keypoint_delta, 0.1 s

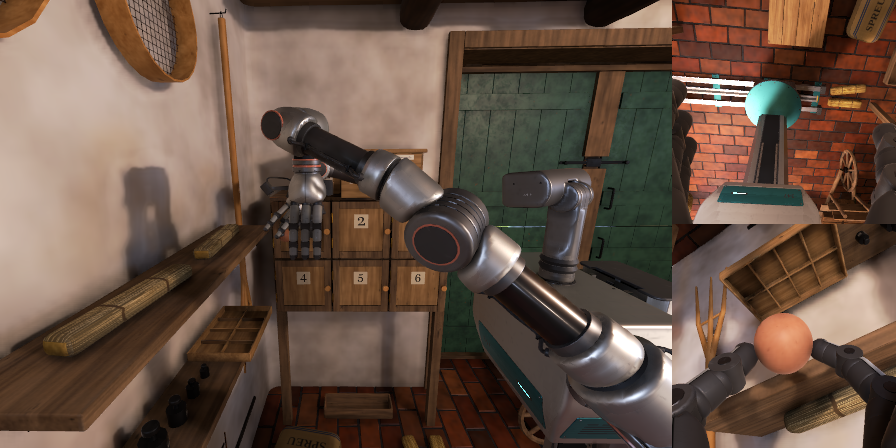R -164 257 970, -45 90 -2, -38 -21 -90, 36, tips 0 -28 145, 23 90 139, 0 26 146, -23 90 139. L -60 188 631, 0 100 0, 2 0 100, 126, tips 0 76 145, 23 -74 147, 0 -74 147, -23 -74 147. Base. Camera 633, 0 23 97, 100 1 0

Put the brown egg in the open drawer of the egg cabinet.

R500479499495497487506503514t500503499i500500500m500495499r500500500 L500480500500500500500500500 B500500500
